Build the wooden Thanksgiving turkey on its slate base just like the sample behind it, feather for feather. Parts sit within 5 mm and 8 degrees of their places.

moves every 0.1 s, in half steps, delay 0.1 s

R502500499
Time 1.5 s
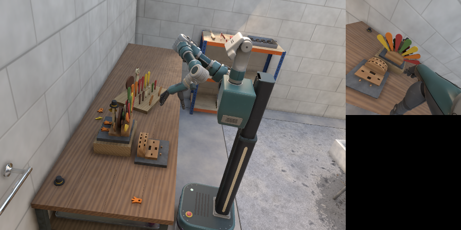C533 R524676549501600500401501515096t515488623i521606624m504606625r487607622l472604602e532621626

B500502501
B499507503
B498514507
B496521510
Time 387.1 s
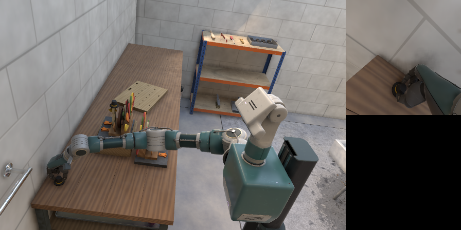C533 R403733461500600499400500506014t515526624i515567625m506543574r490540567l478539560e508685485

Rt500502499i500498499r500500499
Rt500507498i501493498m500500498r500500498l501500499
Rt501512496i502488496m500500497r500500497l501500497
Rt501514496i502487496m500500497r500500497
Ri502487496m500500497r500500497l501500497
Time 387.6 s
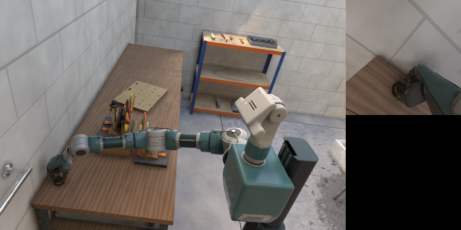C533 R403733461500600499400500506011t515528624i515565625m506543573r490540565l479539558e508685485

Rm500500497r500500497
Rm500500497r500500497l500500498
Rm500500497r500500497l500500498
hold
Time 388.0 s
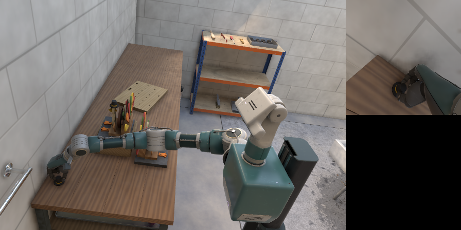C533 R403733461500600499400500506010t515529624i516565625m507543569r490540561l479539555e508685485

Rm500500497r500501497l500501498
hold
R504498499m500500497l500501498
hold
Rm500501498r499501499l500501499
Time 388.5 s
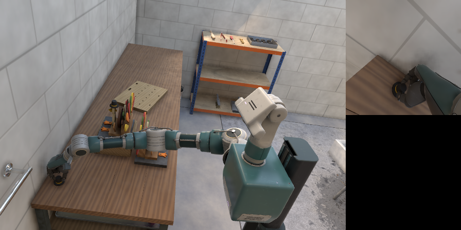C533 R404733461500600499400500506010t515529624i516565625m507544565r490541558l479540552e508685485

hold
hold
R506476500m500501500r500501499l500501499
R510450503
R522420510
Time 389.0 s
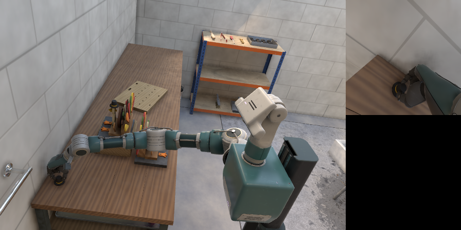C533 R404732461501600499400501506011t515529624i516565625m507545563r490542557l478541551e508684486

R535406518
R547398525e517468560
R554398529e524466564
R560402531
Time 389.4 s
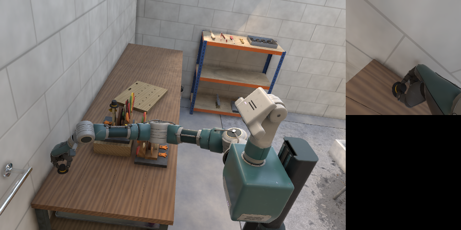C533 R410715465500600499400500506011t515529624i516565625m507545563r490542556l478542551e510680495

R563404534
R565408534
R569410537
R573416538
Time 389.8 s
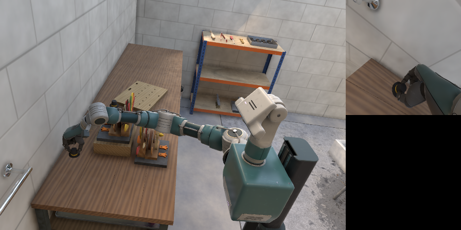C533 R422696472500600499400500506011t515529624i516565625m507545563r490542556l478542551e516674508

R576418541
R580422542
R584426543502500499500e546468552
R587434546
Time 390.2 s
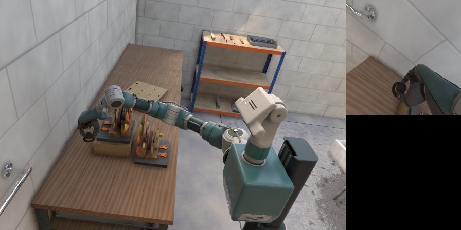C533 R436680480500600499400500506011t515529624i516565625m507545563r490542556l478542551e524669518

R588438549
R592446550
R594452550
R597462553
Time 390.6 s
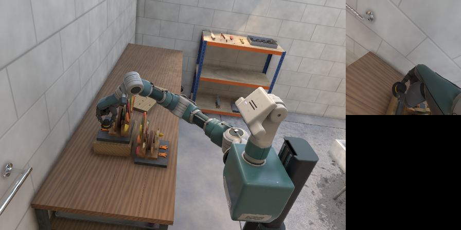C533 R453668490499600501400499506011t515529624i516565625m507545563r490542556l478542551e535665529

R599472554
R603484557
R603494557
R601506556
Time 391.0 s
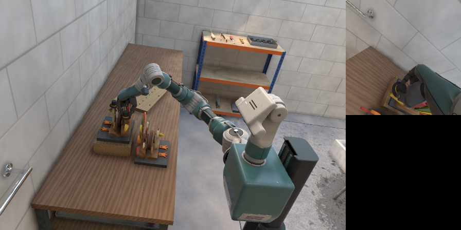C533 R473663502500600501400500506011t515529624i516565625m507545563r490542556l478542551e552663539

R599518554t502512497r500501500
R598532551
R595544548e674448501
R587558546500500500500e662452484
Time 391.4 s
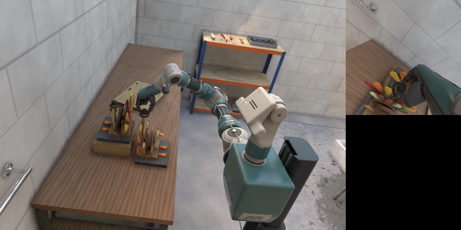C533 R492666513500600501400500506011t516529624i516564625m507545563r490543556l478542551e581657545

R576568541
R558570530
R538566519
R518552509
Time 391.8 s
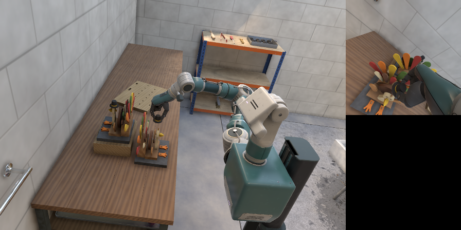C533 R509681522499600501400499506011t516529624i516564625m507545563r490543556l478542551e612648540

R506536502
R501518498
hold
hold
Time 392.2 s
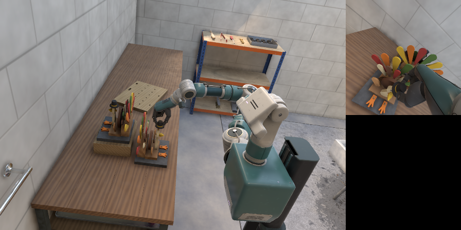C533 R510687523500600501400500506011t516529624i516564625m507545563r490543556l478542551e614647539

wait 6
R497500497
hold
hold
hold
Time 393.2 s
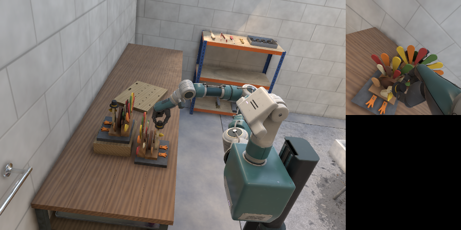C533 R509687523500600501400500506011t516529624i516564625m507545563r490543556l478542551e614647540

hold
R496506499501504498500
R492514500501506496500
R494516500
R498512499
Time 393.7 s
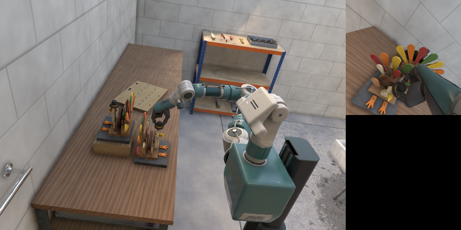C533 R509689523501600501400501508011t516529624i516564625m507545563r490543556l478542551e612647540

R501508498
R501506498
R501506498
R501506498
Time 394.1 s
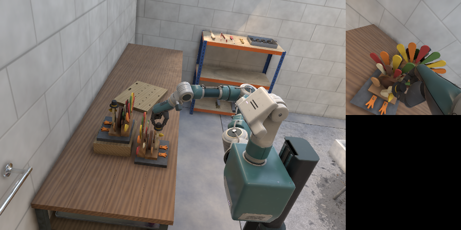C533 R508691523501600501400501509011t516529624i516564625m507545563r490543556l478542551e612647540

hold
R501504496
hold
hold
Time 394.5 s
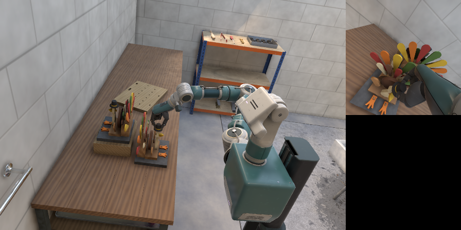C533 R508692523501600501400501509011t516529624i516564625m507545563r490543556l478542551e612647540

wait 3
R501502498
R501506498
R501510498
R501508498t500510498i501490498
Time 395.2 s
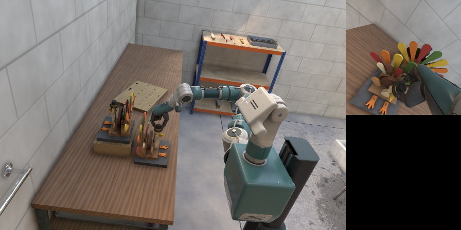C533 R508693523501600501400501509011t516529624i516564625m507545563r490543556l478542551e612647540

R501504498t500503499i500497499
Rt500499500i500501500
Rt500499500i500501500
Rt500498500i500502500
Rt500498500i500502500
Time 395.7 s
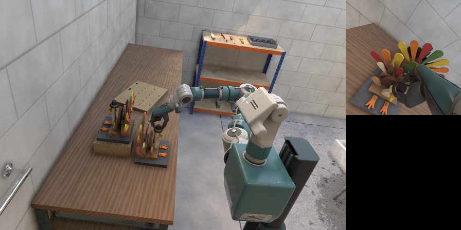C533 R508694523501600501400501509014t516527624i515566625m507545563r490543556l478542551e612647540

Rt500494500i500506500m500499502r500499501l500499501
Rt500492500i500508500m500499505r500500503
Ri500507500m500500506r500499505l501498505
Rm500500506r500497505l501499504
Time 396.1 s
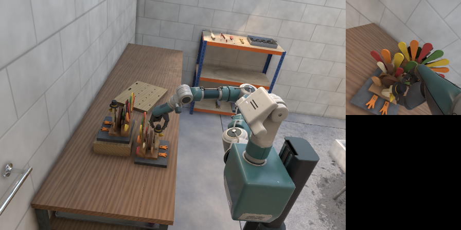C533 R508694523501600501400501509024t516520624i515573625m507544566r490543558l478541552e612647540

Rm500500505r500498505l501499506
Ri500501500m500499505r500499504
Rl501499503
Rr500500502l500500502
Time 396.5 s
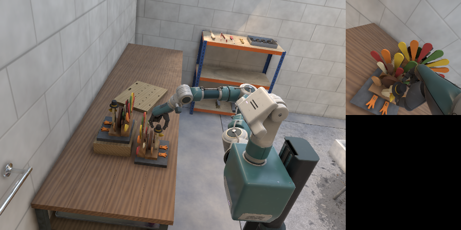C533 R508694523501600501400501509027t516518624i515576625m507544574r490540565l479539559e612647540

Rl500500501
Rr500500501
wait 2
R501478496
R503454497
R520432495
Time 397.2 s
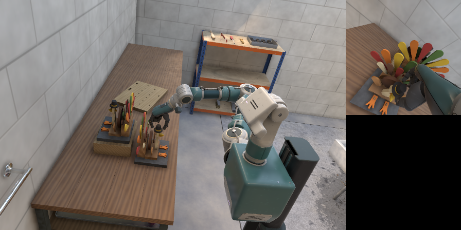C533 R508693523502600501400501509027t516518624i515576625m507544574r490540566l479539559e612647540

R543426493e537502487
R577440492e570502471
R593458492
R581460493
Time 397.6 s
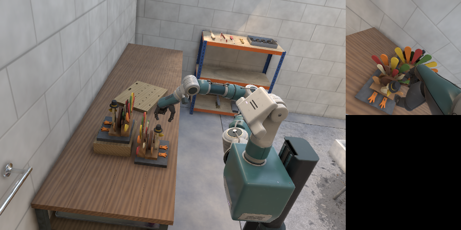C533 R516680523501600501400501509027t516518624i515576625m507544574r490540566l479539559e619647538

R551450495
R521454497
R506468500
R499484498
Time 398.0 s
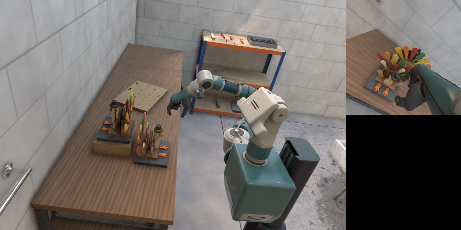C533 R528671522501600501400501509027t516518624i515576625m507544574r490540566l479539559e629647532

hold
R499498496
hold
hold
hold
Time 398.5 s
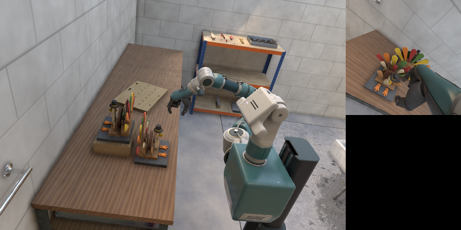C533 R528669522501600501400501509027t516518624i515576625m507544574r490540566l479539559e628647533

R505522497503494503500
R516546500507484506500
R545568504515466512500
R568580510521450520500e602588428
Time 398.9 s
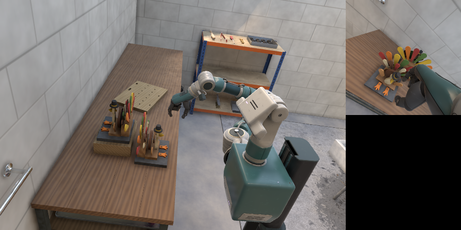C533 R530675522499600504400499501027t516518624i515576625m507544574r490540566l479539559e632648531

R570592511523440529500e600620413
R555596511520436532500e570638417
R525584509517444529500e530624444
R496566507512454524500e513540476
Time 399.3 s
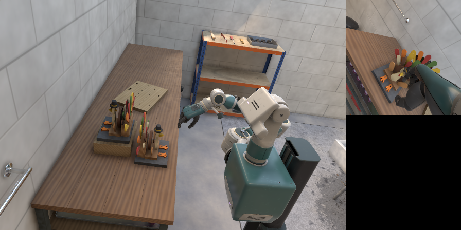C533 R542693525474596513410481461027t516518624i515576625m507544574r490540566l479539559e650669515

R481556507507462521500e498508499
R481554509505468518500e488520507
R467544508505470520500
R447534506504470518500
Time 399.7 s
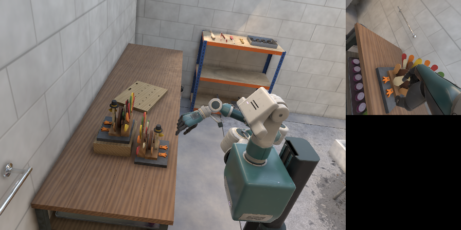C533 R538704527457590509426471439027t516518624i515576625m507544574r490540566l479539559e650678513

R439520504503476513500
R449510503
R471500498501496502500
R488498497
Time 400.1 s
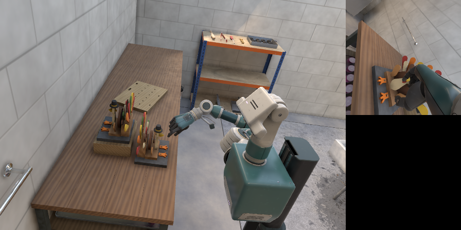C533 R527708528449586504438466429027t516518624i515576625m507544574r490540566l479539559e641684520

hold
hold
hold
R492500500
R485500500
